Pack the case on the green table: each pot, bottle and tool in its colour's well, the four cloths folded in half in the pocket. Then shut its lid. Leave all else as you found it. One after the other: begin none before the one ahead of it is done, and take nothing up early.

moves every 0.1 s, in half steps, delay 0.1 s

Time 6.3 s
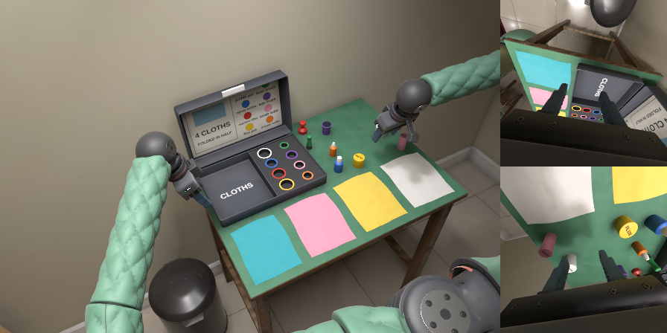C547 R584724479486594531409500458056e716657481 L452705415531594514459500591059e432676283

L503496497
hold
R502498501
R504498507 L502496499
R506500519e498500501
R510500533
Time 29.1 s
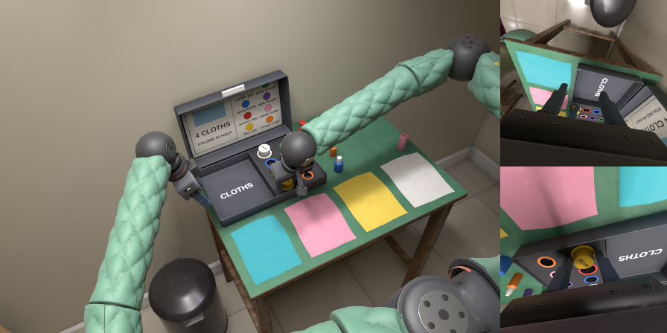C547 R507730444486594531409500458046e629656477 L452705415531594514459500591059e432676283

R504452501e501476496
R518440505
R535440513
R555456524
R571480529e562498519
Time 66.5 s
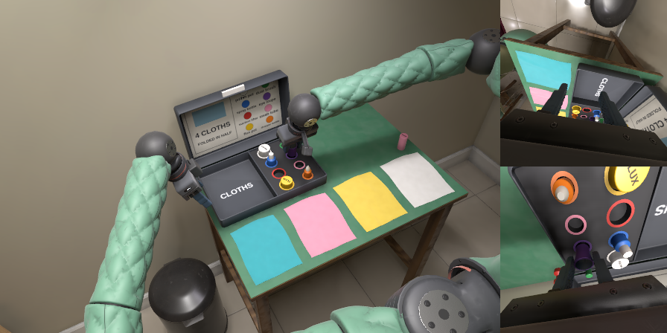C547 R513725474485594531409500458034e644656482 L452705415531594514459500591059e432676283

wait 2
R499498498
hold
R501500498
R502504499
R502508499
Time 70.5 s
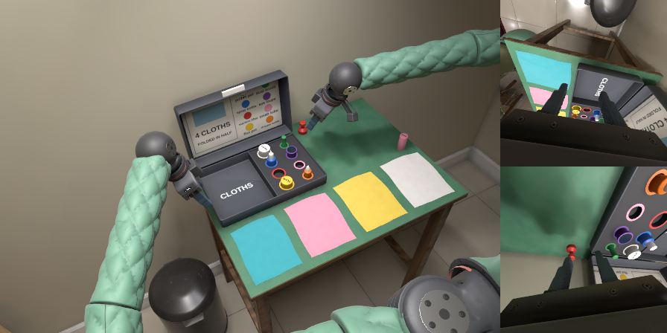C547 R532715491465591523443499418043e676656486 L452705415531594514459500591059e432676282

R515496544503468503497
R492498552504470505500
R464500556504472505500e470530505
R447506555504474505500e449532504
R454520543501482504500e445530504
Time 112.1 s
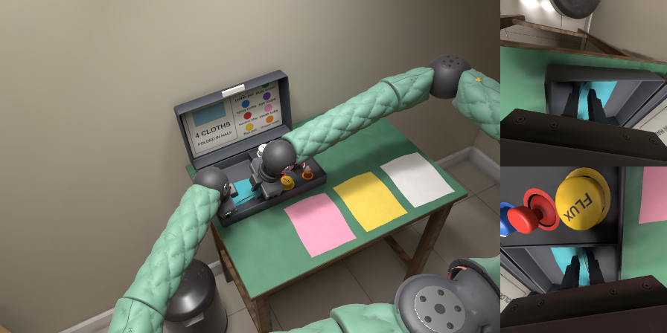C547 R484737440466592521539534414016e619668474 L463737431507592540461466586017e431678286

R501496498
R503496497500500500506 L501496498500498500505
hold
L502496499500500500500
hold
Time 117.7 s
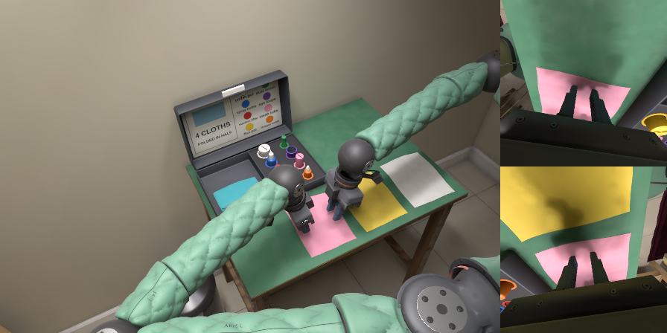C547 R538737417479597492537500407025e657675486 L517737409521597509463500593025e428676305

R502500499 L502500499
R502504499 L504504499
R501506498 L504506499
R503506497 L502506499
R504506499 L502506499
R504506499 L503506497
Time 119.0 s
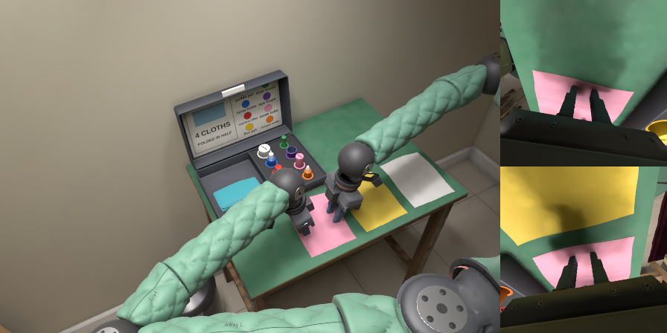C547 R538740417479597492537500407025e657677486 L517740408521597509463500593025e428676306

hold
hold
hold
hold
hold
R501502498500500500495 L502500499500500500495
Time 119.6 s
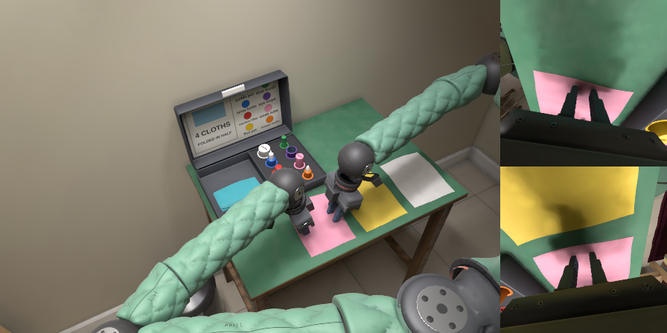C547 R538740417479597492537500407022e657677486 L517740408521597508463500593023e428676306

hold
hold
hold
R502502499501500502495 L502500499500500500495
hold
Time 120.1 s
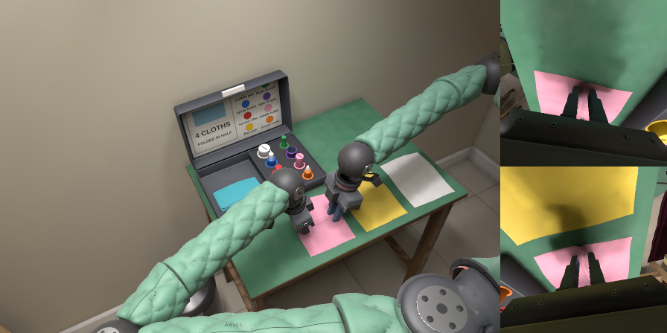C547 R538740417479597492537500407014e657677486 L517740409521597508463500593014e428676306

hold
hold
R502502499500500500493 L502500499500500500493
R502502499500500500493 L502500499500500500493
L504500499500500500495
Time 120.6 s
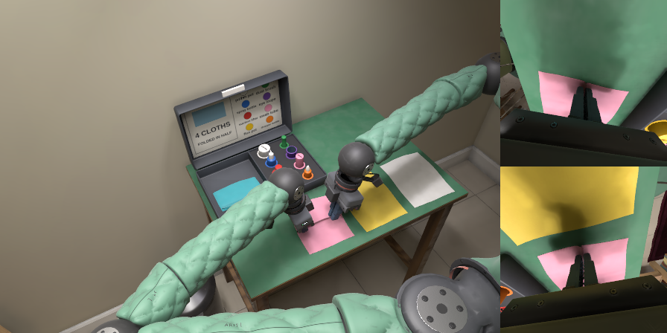C547 R538740417479597491537500407004e657677486 L517740409521597508463500593004e428676306

R502502499500500500495
hold
hold
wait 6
R502498499 L502496499
R502494499 L502492499
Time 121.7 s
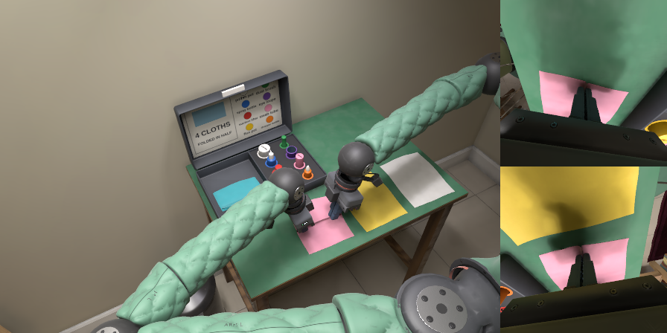C547 R538740417479597491537500407002e657677486 L517740409521597508463500593002e428676306

R501484498 L503482497
R503472497e496482499 L503472497e500498500
R503464497 L503464497e501490502
R502456499 L502458499e501488504
R502448499 L502448501e499488502
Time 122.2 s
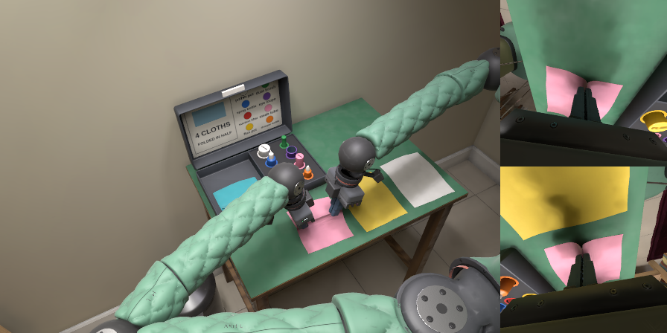C547 R538735417479597491537500407002e657674486 L517734408521597508463500593002e428675305

R502442499 L502442499e501488504
R499432498 L502434499
R497432497 L501432498
R486434496502498499500 L491434496
R474440497 L476440495502498501500
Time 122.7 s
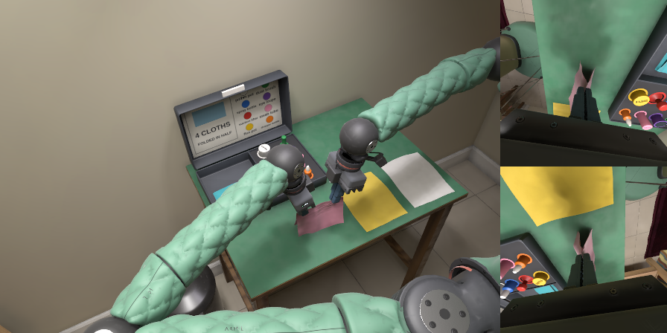C547 R537719417479597491537500407002e657665486 L516719408521597508463500593002e428671305

R457456494504500501500 L457456494505498503500
R443470492506498505500 L443470492505498503500
R435482492507498504500e435486484 L436480489505498503500
R436488494507498504500e439484483 L437486491507498502500
R435486492507498504500e434488480 L437486491507498504500
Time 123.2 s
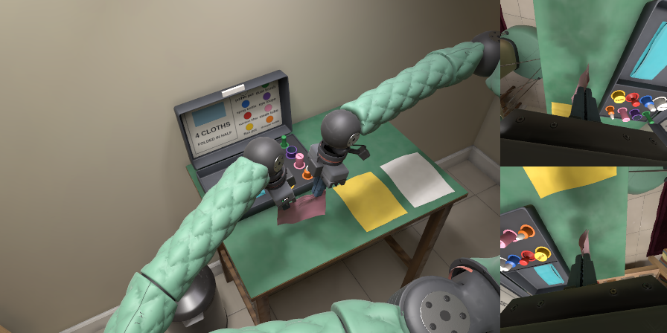C547 R523710415478597495539504408002e646658483 L503710407519597513461496592002e429673294

R435486492507498504500e434498480 L436488489507498504500
R435486492505498503500e433498478 L435486490506498505500
R436488494505498503500e437496477 L435488492505498503500
R435488500507498504500e441492476 L435488500507496502500
R438488510507498504500 L438488508507496504500
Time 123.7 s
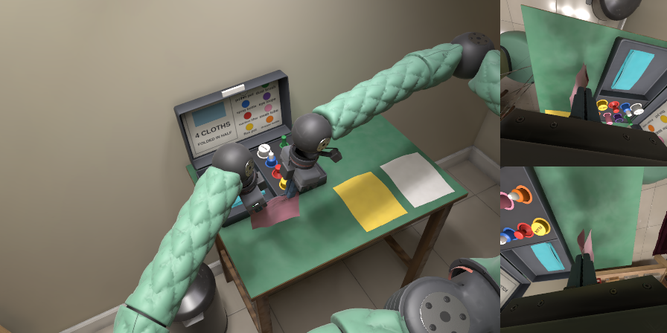C547 R506708414476597500541510409002e630655477 L485707404517597518460490591002e432676280

R443490525507498504500 L444490523507498504500
R451492537508500506500 L452492537507500504500
R460494549510500505500 L461494551510500505500
R469496557510500505500 L467496558510500505500
R472496560507500504500e491502496 L472496562509500504500
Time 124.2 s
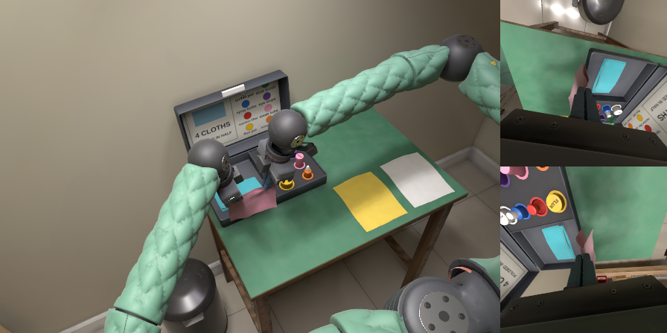C547 R492706423472596507541518411002e621653473 L471706413513596526459482590002e433677279

R474498562507500504500 L476496561507500504500
R474496562509500504500 L476496561507498504500
R476498561509500504500 L474498562507498504500
R476496559507500504500 L474498562509500504500
R474496562507500504500 L474496562510500505500
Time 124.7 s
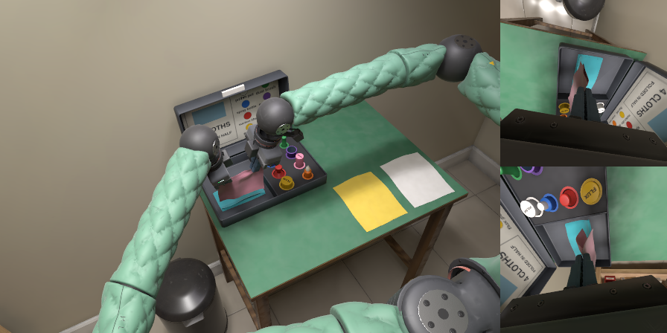C547 R484707439470594513541525412002e621653473 L463706430511594532459475588002e430674290

R476496559507500504500e486506494 L476496559507500504500
R476498561507500504500 L476498559507500504500e495488547
R478500559510500505500 L477500557509500504500e496490545
R480506552509500504500 L480502552509500504500e497492540
R485516536505500503500 L485516536
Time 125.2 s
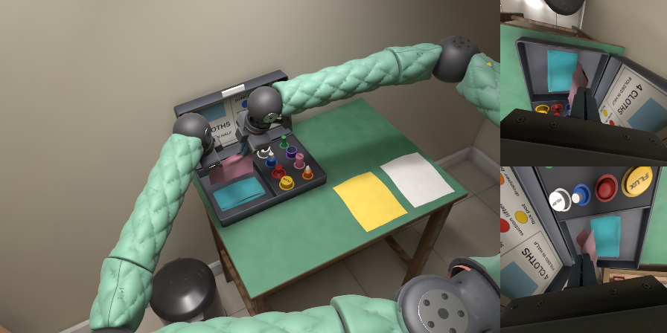C547 R477707455466592519540532414002e619653472 L456707446508592538461468586002e428671301

R492524521 L492524521
R498528509 L498528509
R500524500 L502522501501500502500
R503516497 L503514497
R503508497 L503508497
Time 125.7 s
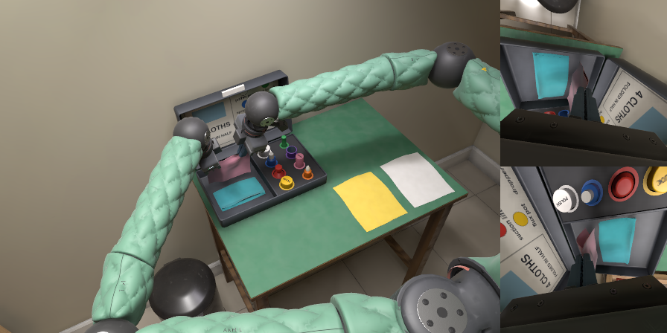C547 R474714459466592520539534414002e618658472 L454714450507592540461466586002e428672304

L502502499
R502498499
hold
hold
hold
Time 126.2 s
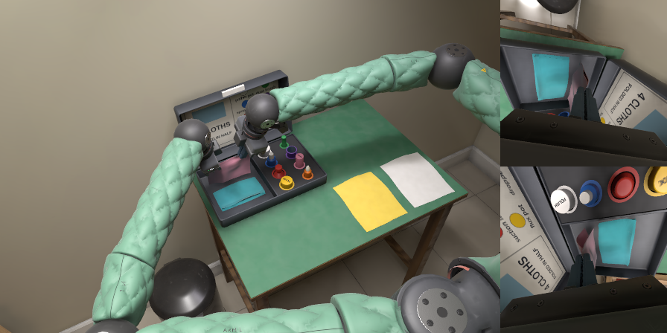C547 R475715459466592520539534414002e618659472 L454715450507592540461466586002e428672304

hold
hold
hold
R503494497
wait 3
R502498499
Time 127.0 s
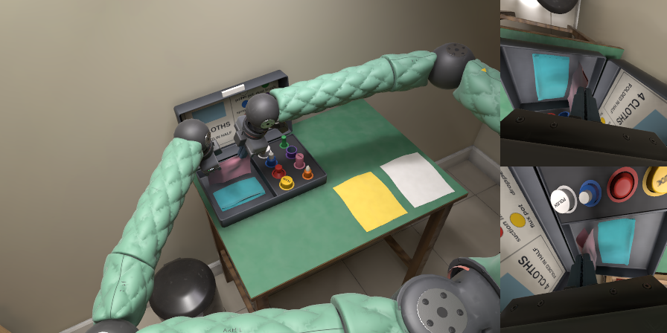C547 R475715459466592520539534414002e618658472 L454715450507592540461466586002e428672304

hold
hold
R501498498 L503500497
R503502497 L503504497
R503510497 L503508497
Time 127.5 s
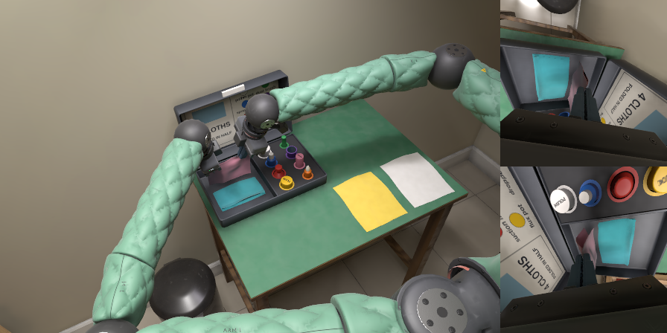C547 R475715459466592520539534414002e618659472 L454715450507592539461466586002e428672304

R503514497 L503512497
R504516493 L504516493
R507516488 L507516488
R510516483 L510514483
R511512480 L511512480
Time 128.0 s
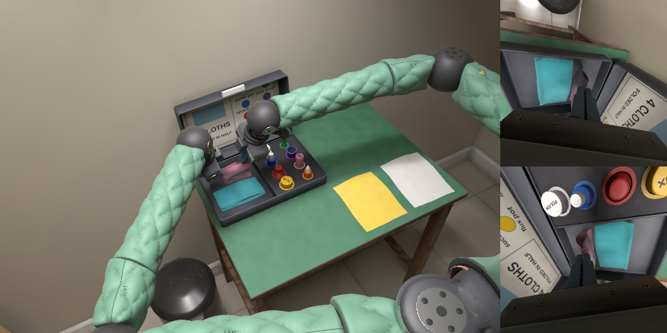C547 R475720458466592520539534414002e618661473 L455720448507592540461466586002e428673303

R512510478e491506496 L511510480
R512510478 L511510480
R512510478 L512510478
R511512480 L512510478
R511512480 L511510480
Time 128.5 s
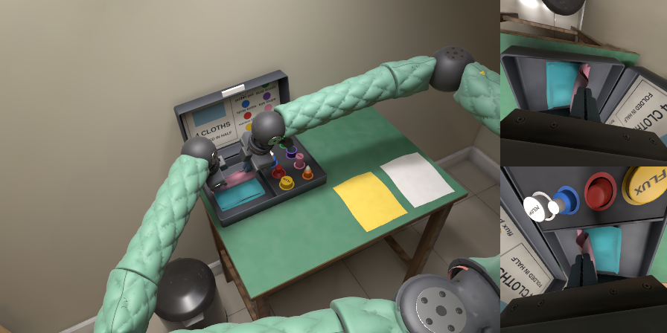C547 R478724452466592521539534415002e619661473 L458724443507592540461466586002e429675298

R511512480 L511512480
R511512480 L511514480
R511512480 L509512481
R511512480 L509512481
R511512480 L511512480
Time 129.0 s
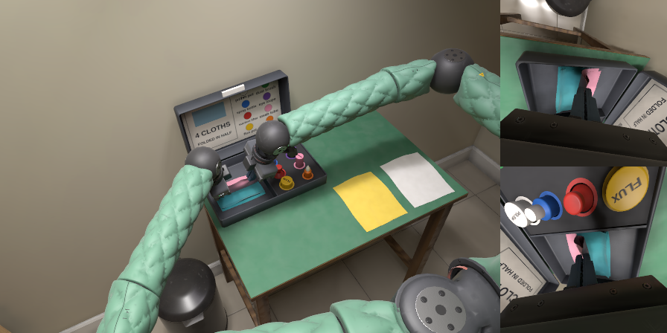C547 R480728447466592520539534414002e619663474 L460728438507592540461466586002e429676293

R511512480 L513512480
R511512480 L511512480
R511514480 L511512480
R509514481 L511512480
R510512483 L510512483
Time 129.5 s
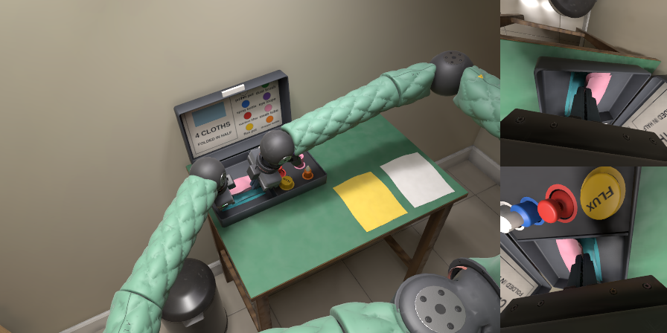C547 R483732442466592520539534415002e620665474 L462732433507592540461466586002e430677289

R510510483e488506495 L508510483
R508506485 L508506485
R505504488 L507504488
R506504492 L504502493
L503500497
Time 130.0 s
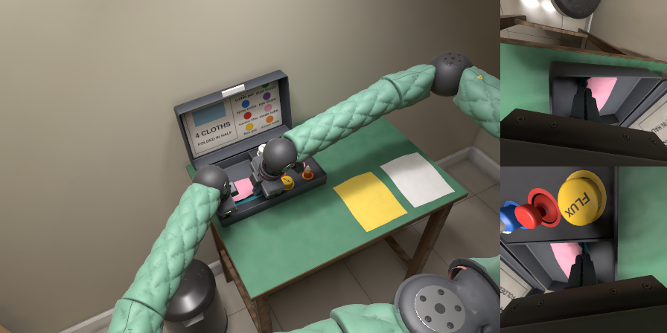C547 R484735439466592520539534414002e619666474 L464735429507592540461466586002e431678285

hold
hold
hold
R501496498502500501518 L501498498500500500518
hold
R502498499500500500500
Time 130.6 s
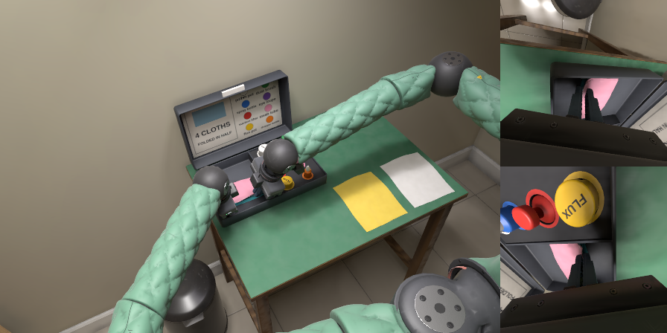C547 R484735438465591521539535415002e619666474 L464735429507592539461466586018e431678285

hold
hold
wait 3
R503492497 L503492497
R505486494 L505486494
R506478492 L506476492
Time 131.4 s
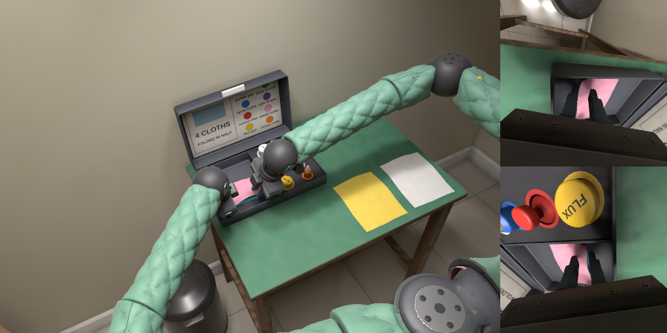C547 R484735439466592521539534415020e619666474 L464735429507592539461466586020e431678285

R505470490 L505468490
R505462488498500499500 L507460490498500499500
R505456490493500498500 L508458491495500497500
R506454492491500496500 L507454494493500496500
R505454494490500495500 L505454494490500495500
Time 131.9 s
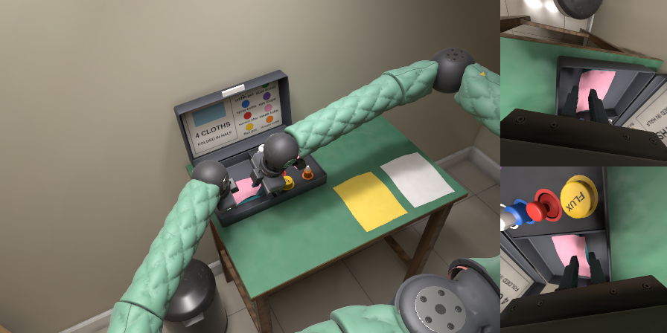C547 R485728436466592519540532414020e620663474 L465728427508592538461468586020e431677284

R504456493491500496500 L505456494488500495500
R505460494491500496500e490492495 L503460495491500496500
R503466497493500496500 L503466495493500498500
R503472495493500498500 L505472494493500498500
R503482495496500499500 L505480496
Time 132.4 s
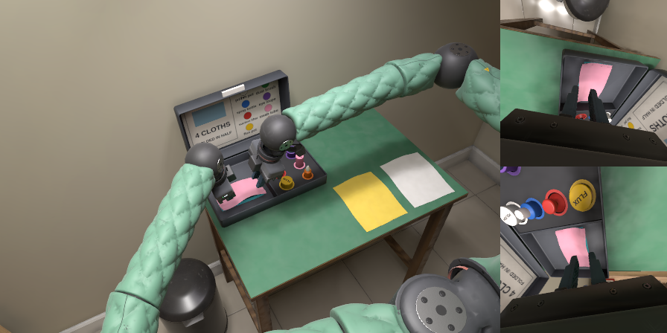C547 R486718435470595511541523412020e620659474 L465718426511595530460476588020e431676287

R504488499 L504488499498500499500
L502494499
hold
R501496498
hold
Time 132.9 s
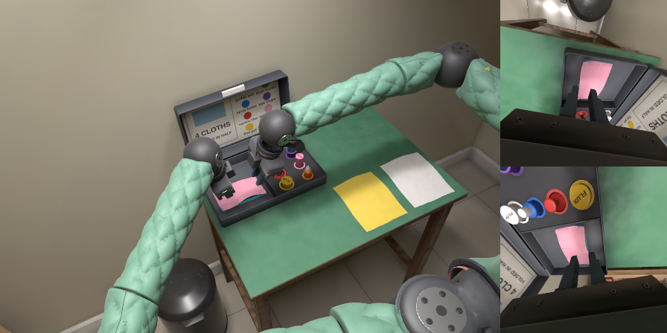C547 R486715435471595509541521411020e621659474 L465715426512595528459479589020e430675288

hold
hold
R510496497 L510496497
R519496494 L519494494
R535494492 L533494490
R549494488 L549494488
